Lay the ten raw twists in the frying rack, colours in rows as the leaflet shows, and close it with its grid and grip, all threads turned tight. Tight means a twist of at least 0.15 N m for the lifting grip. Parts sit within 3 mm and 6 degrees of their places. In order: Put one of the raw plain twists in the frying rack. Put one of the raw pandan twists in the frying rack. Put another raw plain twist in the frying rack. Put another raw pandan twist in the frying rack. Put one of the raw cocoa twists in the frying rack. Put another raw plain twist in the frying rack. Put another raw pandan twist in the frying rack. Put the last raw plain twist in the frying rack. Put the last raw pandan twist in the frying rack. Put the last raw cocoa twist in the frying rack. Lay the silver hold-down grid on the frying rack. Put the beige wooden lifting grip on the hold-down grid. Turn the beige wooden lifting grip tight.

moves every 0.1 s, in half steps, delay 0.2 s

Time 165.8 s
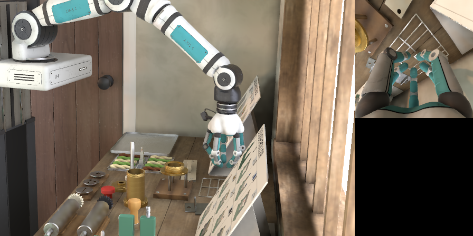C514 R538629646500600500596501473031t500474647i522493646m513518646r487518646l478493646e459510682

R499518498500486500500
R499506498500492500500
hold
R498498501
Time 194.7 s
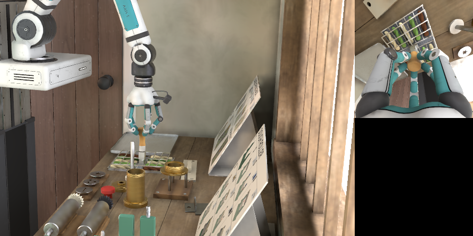C514 R474619699500600500400500498036t500474646i525492646m516521646r485521646l475493646e431465707

R496500498500460500500m499499501r500500501l500500501
R496500498500420500500
R497496499500402500500
R497494499500400500500
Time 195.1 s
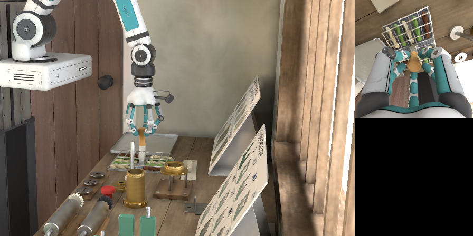C514 R474620699500600500403500477042t500472647i527491646m517524647r483524647l473491647e431465707

R496494500502398499500
R497494499503398501500
R496496498500400500500
R496498498500398500500
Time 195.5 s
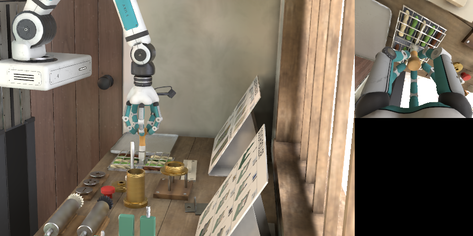C514 R474619699500600500447500415041t500472647i527491646m516523647r483524647l473491647e430465708

R497498499500398500500
R497498499500398500500
R497500499500398500500
R497500499500400500500
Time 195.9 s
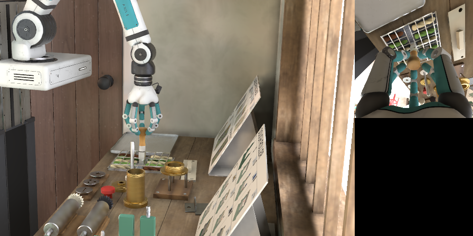C514 R474618699500600500522500402041t500472647i527491646m516523647r483524647l473491647e430464708

R497498499502400499500
R497498499502398499500
R496498498500398500500
R498498497500398500500
